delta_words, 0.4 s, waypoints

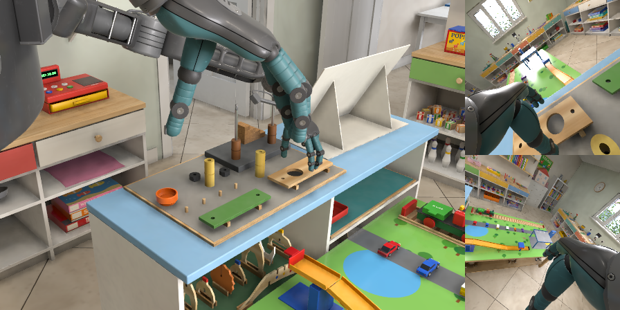R 3 197 470, 0 100 0, 100 0 7, 96, tips 15 -12 123, 21 106 124, 4 106 125, -13 107 122. L 179 617 1227, 0 100 0, -70 0 72, 84, tips 16 2 125, 24 -97 126, 6 -97 125, -10 -40 66. Base. Camera 682, 0 44 90, 100 -1 0

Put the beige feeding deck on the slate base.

R right 0 L left 1 down 33 tipaway 0 open 1t499501499i500500499m500501500r500499500 B500500500
